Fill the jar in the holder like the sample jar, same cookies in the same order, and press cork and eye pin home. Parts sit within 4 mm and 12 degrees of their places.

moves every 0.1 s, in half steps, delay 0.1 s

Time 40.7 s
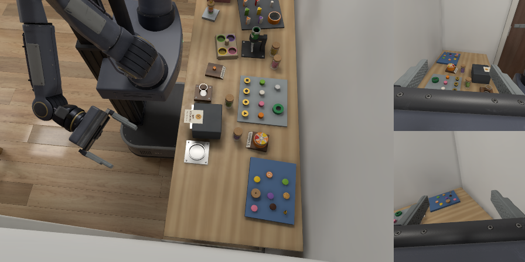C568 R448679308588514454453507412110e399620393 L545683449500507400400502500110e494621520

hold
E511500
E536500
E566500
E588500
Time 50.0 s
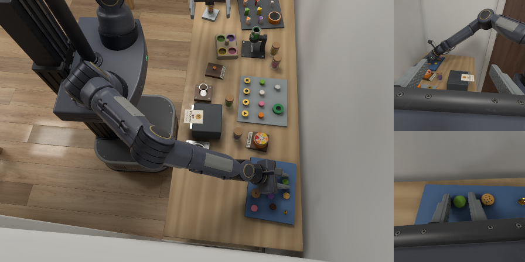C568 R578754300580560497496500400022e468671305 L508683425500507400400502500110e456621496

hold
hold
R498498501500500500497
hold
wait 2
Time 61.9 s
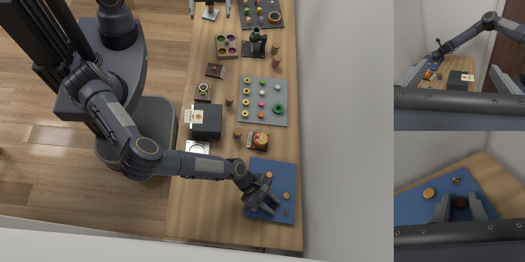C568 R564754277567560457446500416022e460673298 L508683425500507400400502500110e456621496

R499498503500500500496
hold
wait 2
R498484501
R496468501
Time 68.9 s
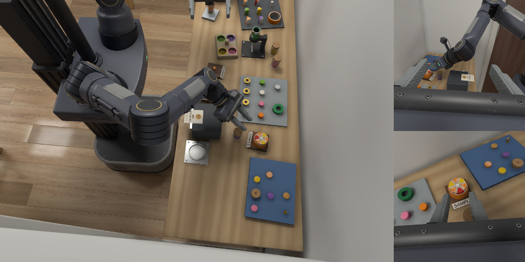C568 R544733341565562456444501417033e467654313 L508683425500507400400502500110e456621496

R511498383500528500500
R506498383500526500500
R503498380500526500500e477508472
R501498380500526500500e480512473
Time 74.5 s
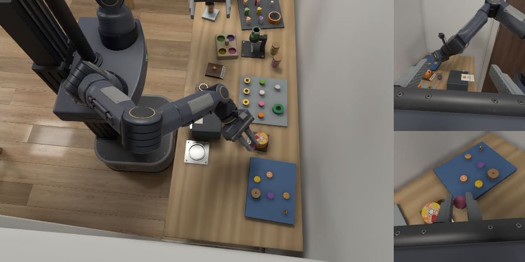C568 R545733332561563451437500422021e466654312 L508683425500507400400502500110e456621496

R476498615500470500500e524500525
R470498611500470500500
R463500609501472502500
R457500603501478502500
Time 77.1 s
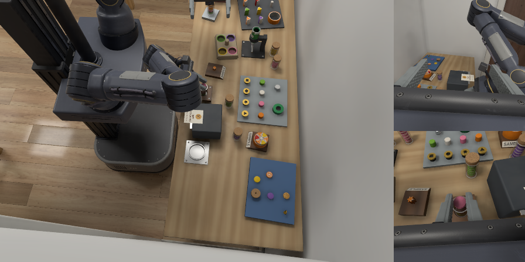C568 R504742394577563489485500401021e487663341 L508683425500507400400502500110e456621496

R497506499
R497506499500498500512
hold
hold
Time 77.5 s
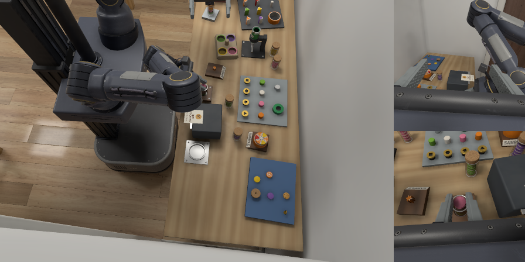C568 R504743394577563489486500401021e488664341 L508683425500507400400502500110e456621496

hold
hold
hold
hold
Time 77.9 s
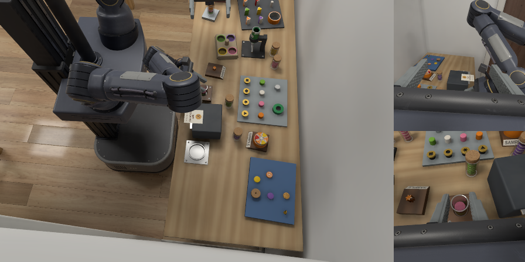C568 R504743394577563489486500401033e488664341 L508683425500507400400502500110e456621496

hold
R500486500
R503472497
R520456484500502500500
R543450467
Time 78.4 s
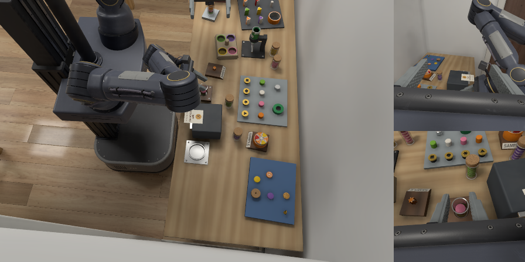C568 R506738393577563489486500401033e485659338 L508683425500507400400502500110e456621496

R569462449500506500500
R584480437499508498500e457478430
R588494427499508498500
R583498423499506498500
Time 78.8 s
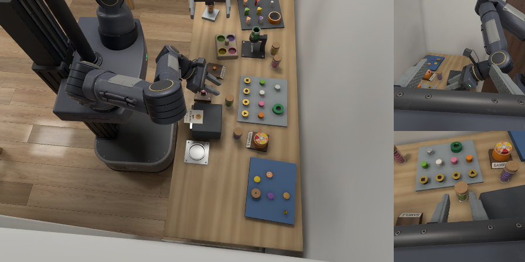C568 R522733381576563485481500402033e476653325 L508683425500507400400502500110e456621496

R575498415500506500500
R570498413500506500500
R567498409499506498500
R566498406499508498500
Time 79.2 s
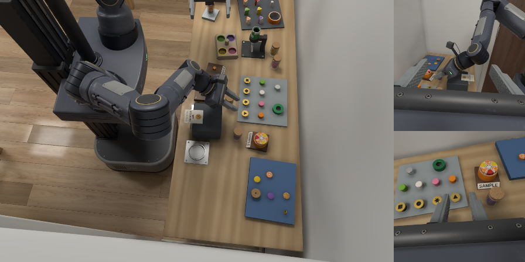C568 R538733363576563481476499403033e468651315 L508683425500507400400502500110e456621496

R560498403501508497500
R557498400501510497500
R553498400499510498500
R553496400499510498500
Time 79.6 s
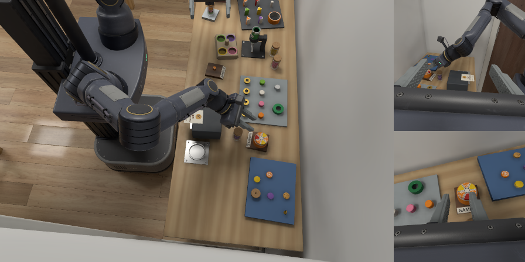C568 R550733342575562476470500405033e463651310 L508683425500507400400502500110e456621496

R549498401499508498500e488516479
R549498397499508498500
R547498395499508498500
R545496401499508498500
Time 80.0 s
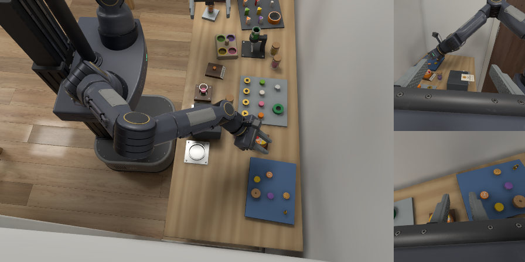C568 R561733321574561472464500407033e460654306 L508683425500507400400502500110e456621496

R545498396499510498500
R547502395499510498500
R544512399500508500500
R541524404500508500500
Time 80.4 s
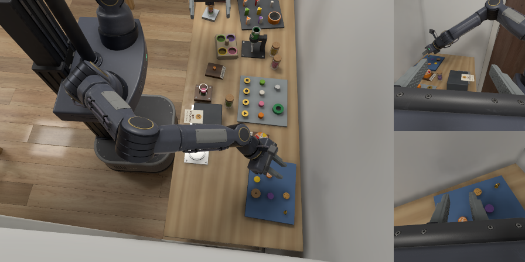C568 R571735299572561467458500409033e462659305 L508683425500507400400502500110e456621496

R531546429499506498500
R521562452
R509556478
R502538493
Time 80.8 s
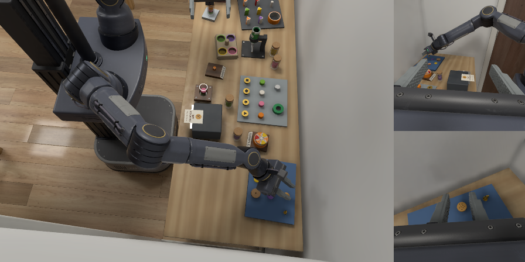C568 R576746287572560465456500410033e467670305 L508683425500507400400502500110e456621496

R497518503
R497504503
hold
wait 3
R498496505
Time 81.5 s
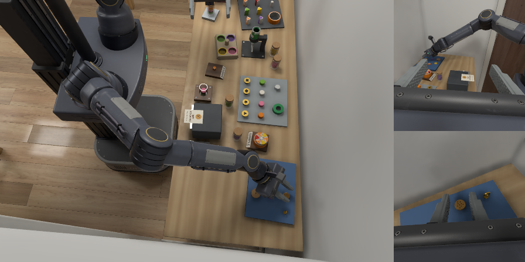C568 R576748287572560465456500410033e467672304 L508683425500507400400502500110e456621496

hold
hold
hold
R500504500
R500510500
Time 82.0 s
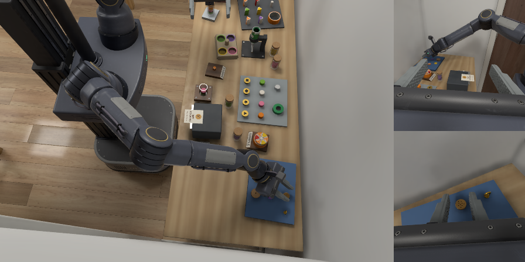C568 R576748288572560465456500410033e467672304 L508683425500507400400502500110e456621496

R502518499
R501524497
R501522497
R500514500
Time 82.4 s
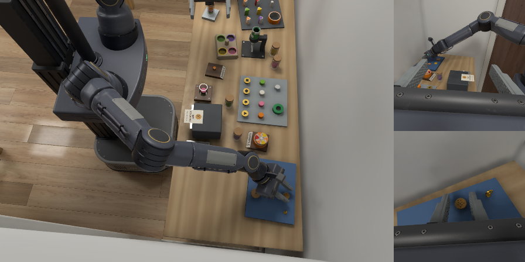C568 R577752287572560465456500410033e468676305 L508683425500507400400502500110e456621496

R498506501
hold
hold
R499498503500500500486
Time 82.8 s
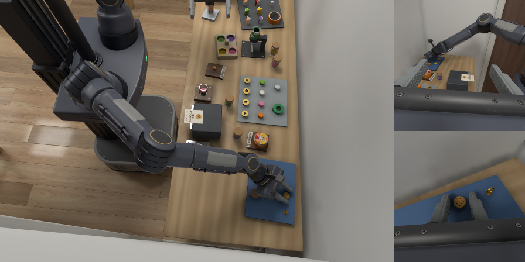C568 R577754287572560465456500410033e469677305 L508683425500507400400502500110e456621496

hold
hold
hold
hold
R498496501500500500496
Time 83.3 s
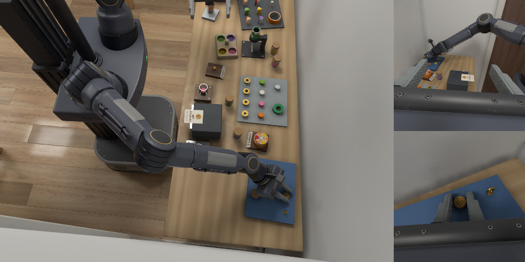C568 R577754287572560465456500410022e469677305 L508683425500507400400502500110e456621496

hold
hold
hold
R496484501
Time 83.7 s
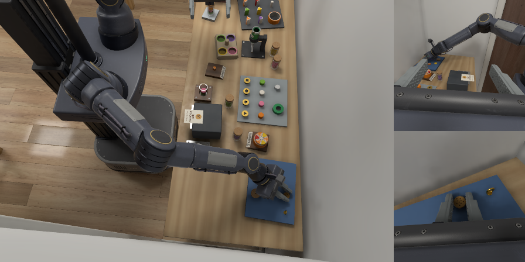C568 R577754287571560465456500410022e469676305 L508683425500507400400502500110e456621496

R496468501
R495438508
R490418519
R477418547500498500500
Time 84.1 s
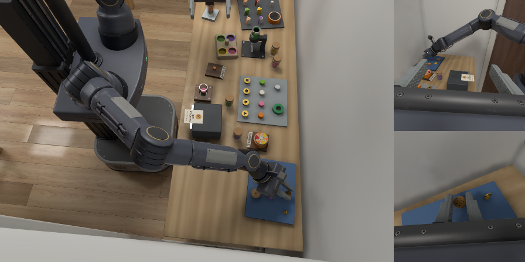C568 R576743289572560465456500410022e467668305 L508683425500507400400502500110e456621496

R464434575500496500500
R456458595500492500500e477454500
R452478603500490500500e480470499
R449494606500490500500
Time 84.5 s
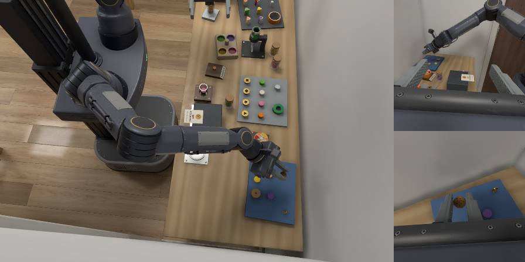C568 R568733306573560468460500408022e461657305 L508683425500507400400502500110e456621496

R447498611500492500500
R447498607500492500500
R448500608500492500500
R447500605501492502500
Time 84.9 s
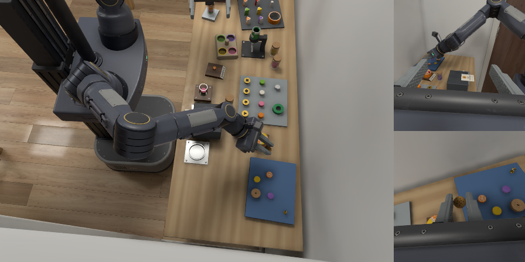C568 R557733329575560472466500406022e461653307 L508683425500507400400502500110e456621496

R447498605501490502500
R441498607500490500500
R439500601500490500500
R438500599500490500500
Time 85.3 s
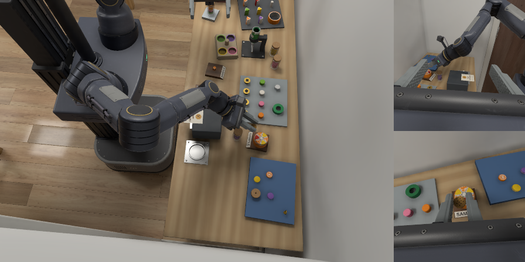C568 R545733351577560478472500404022e465652312 L508683425500507400400502500110e456621496

R436500598500490500500
R431500598500492500500e535510532
R426500595500494500500
R423498588500494500500
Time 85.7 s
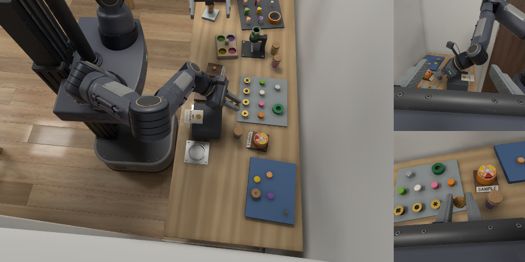C568 R532733371578560482478500402022e471653319 L508683425500507400400502500110e456621496

R418500583500494500500
R411500577501492502500
R409504572501492502500
R414520561500494500500
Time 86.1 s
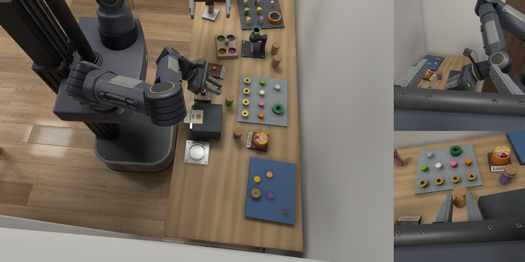C568 R514733387578561487484500401022e480655331 L508683425500507400400502500110e456621496

R431536549500496500500
R455538529
R479532512
R492520503
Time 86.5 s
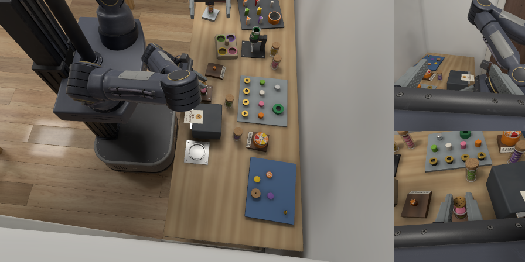C568 R504741394579561488485500401022e488664342 L508683425500507400400502500110e456621496

hold
hold
R499498498
hold
hold
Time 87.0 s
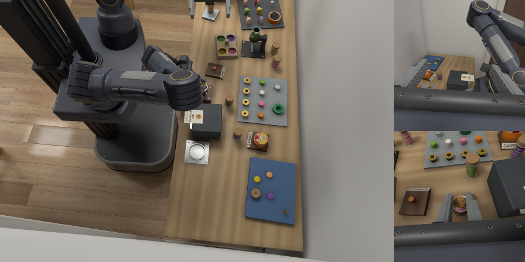C568 R504742394579561488485500401022e488665343 L508683425500507400400502500110e456621496

hold
R499500496
hold
hold
hold
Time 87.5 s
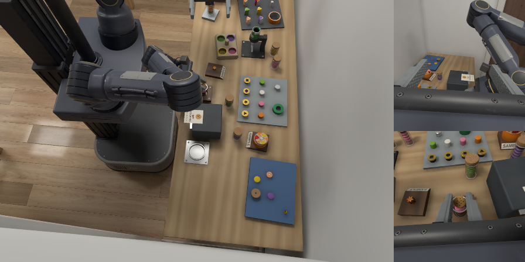C568 R504742394579561488485500401022e488665342 L508683425500507400400502500110e456621496

R498502501
R498504501
R497506499
R497506499499500498512
hold
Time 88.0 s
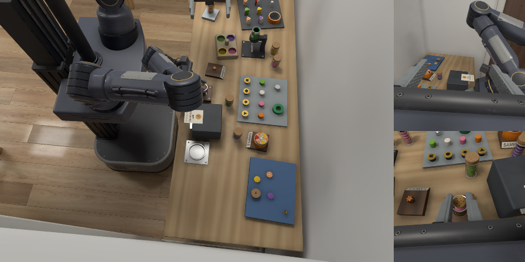C568 R504743394579561488485500401022e488666343 L508683425500507400400502500110e456621496

hold
hold
hold
hold
R500486500
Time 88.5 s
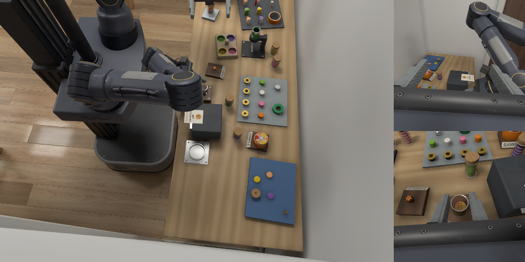C568 R504743394579560488485500401034e489666343 L508683425500507400400502500110e456621496

R503470497
R522456485
R547450470e459452434
R571464455501502502500e451458420
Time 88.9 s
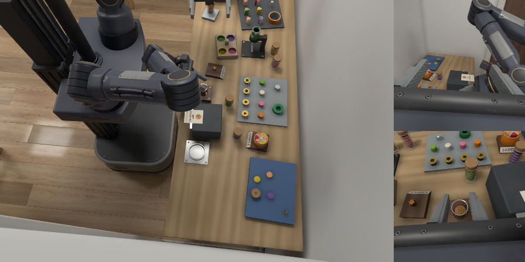C568 R507737392579560488485500401034e483658336 L508683425500507400400502500110e456621496

R585482441
R587494430500502500500
R579498420500502500500
R572498412500504500500
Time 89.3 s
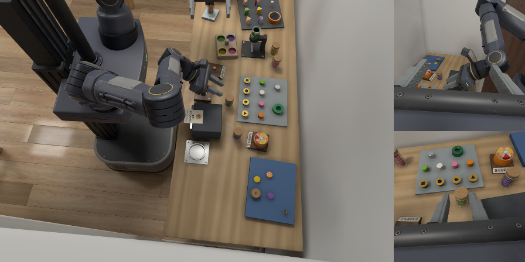C568 R525733380578561487484500401034e473653321 L508683425500507400400502500110e456621496

R566498408
R560498403502502499500
R557498400501504502500
R553498400
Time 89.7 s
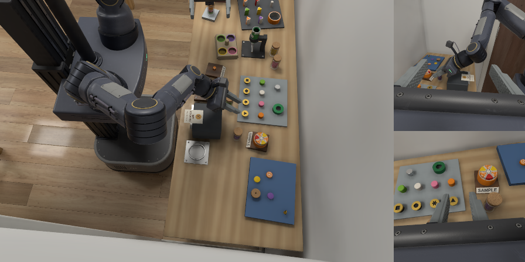C568 R539733360577562486482500402034e464650311 L508683425500507400400502500110e456621496

R550498399500504500500
R547498395500504500500
R545498396500504500500
R544500394500504500500
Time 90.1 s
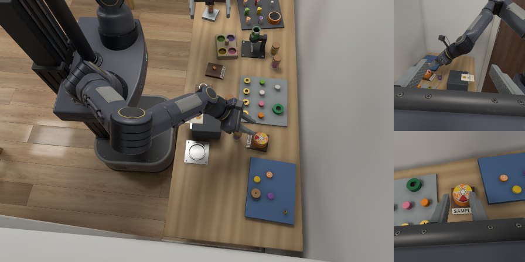C568 R550733338576562483479500402034e457649306 L508683425500507400400502500110e456621496

R542502395500504500500
R542510395500504500500
R539524403501504502500
R531546423
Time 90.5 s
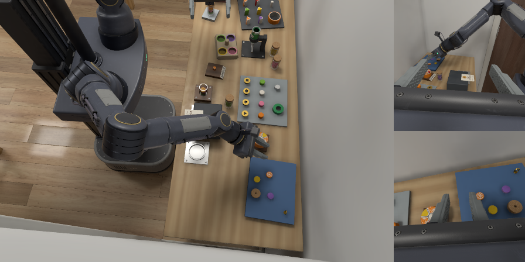C568 R559735316575563481476500403034e456652304 L508683425500507400400502500110e456621496

R519562448
R506558476
R500538494
R499516503
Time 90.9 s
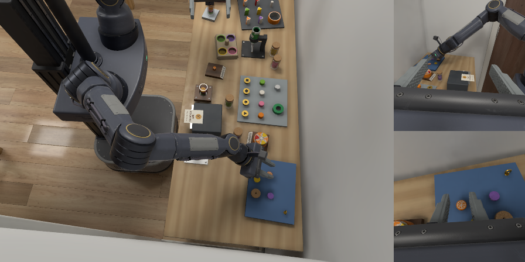C568 R563747307575564481476500403034e459662301 L508683425500507400400502500110e456621496

hold
R498498501
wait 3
R499498503
R497496503
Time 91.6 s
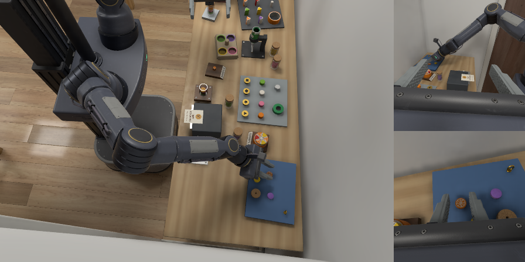C568 R563748307575563481475500403034e459663300 L508683425500507400400502500110e456621496

hold
hold
hold
R502504499
R504510499
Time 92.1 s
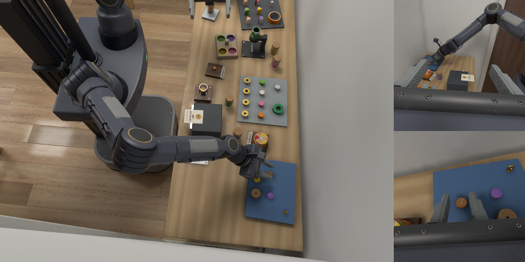C568 R563748307575563481475500403034e459663300 L508683425500507400400502500110e456621496

R504520499
R504524499
R503522497
R501514497
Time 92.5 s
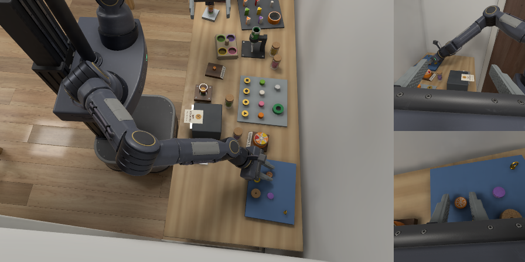C568 R564752306575563481475500403034e460667300 L508683425500507400400502500110e456621496

R498506501
hold
hold
R498498501499500498486
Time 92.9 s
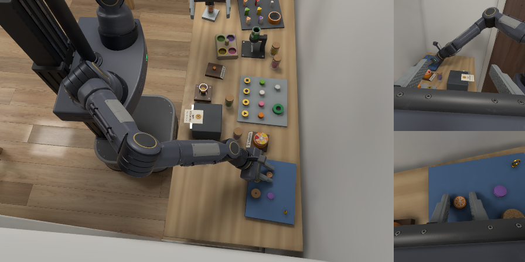C568 R564754306575563481475500403034e461669299 L508683425500507400400502500110e456621496

hold
R498500501500500500500
hold
R498498501500500500496
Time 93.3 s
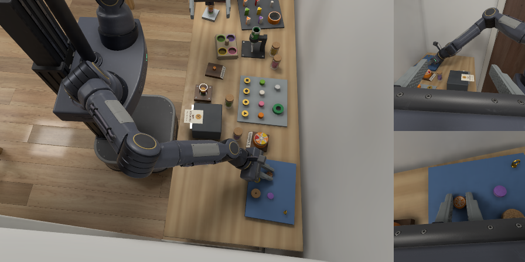C568 R564754306575563481475500403022e460669299 L508683425500507400400502500110e456621496

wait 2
R499486503
R497468503
R497440503
R494416507
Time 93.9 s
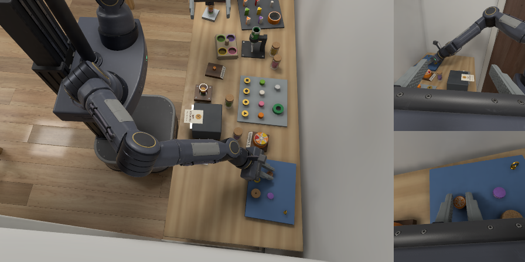C568 R564751306575563481475500403021e460667300 L508683425500507400400502500110e456621496

R485404523
R469408543
R454428566500498500500
R444454580500496500500
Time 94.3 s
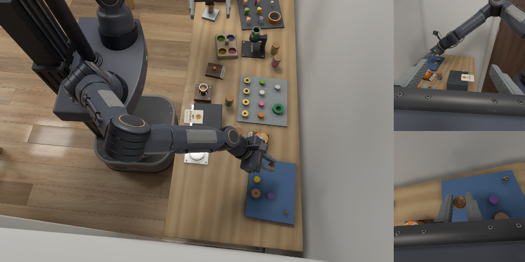C568 R561733311575563481475500403021e456650305 L508683425500507400400502500110e456621496

R436474592500496500500
R433490597500496500500
R434498599500496500500
R433500597
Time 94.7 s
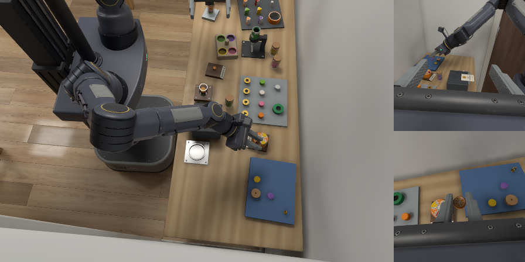C568 R547727331576563483478500402021e451641307 L508683425500507400400502500110e456621496

R434498594500496500500e512498510
R433498597
R435500596501496502500
R435500596
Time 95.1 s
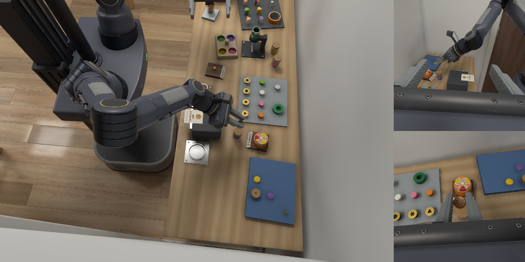C568 R533727351576563485480500402021e455641311 L508683425500507400400502500110e456621496

R434500594500496500500
R434500594
R434500594500496500500
R434502594
